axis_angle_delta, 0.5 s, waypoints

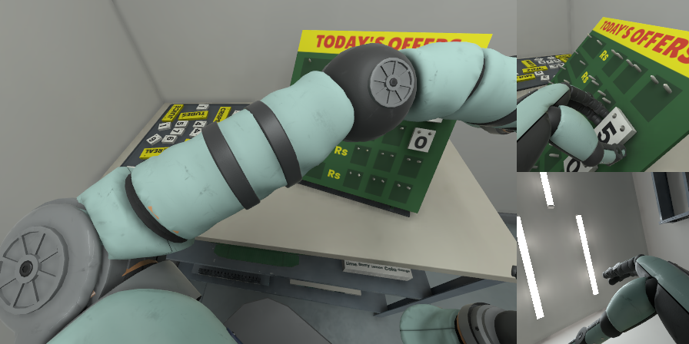R 289 -114 315, 15 44 89, 5 -90 44, 81, tips 13 -10 103, 18 89 104, 3 90 105. L 655 15 207, 75 16 -64, 21 -98 0, 36, tips 12 -15 104, 18 -64 105, 3 -64 105. Base. Head 39 42. Camera 141 52 482, 46 47 -75, 62 -78 -10

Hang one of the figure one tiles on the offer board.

right position: 0.0 0.0 0.0; rotation: -1.00 0.02 -0.01 0.1; thumb: 0.0 0.0 0.0; index: 0.0 0.0 0.0; middle: 0.0 0.0 0.0
left position: -1.8 -0.3 1.4; rotation: -0.03 -0.08 1.00 0.5; gripper: 4.2; thumb: 0.0 0.2 0.0; index: 0.0 -0.3 0.0; middle: 0.0 -0.3 0.0
base: 0.0 0.0 -0.1
head: -0.5 0.0
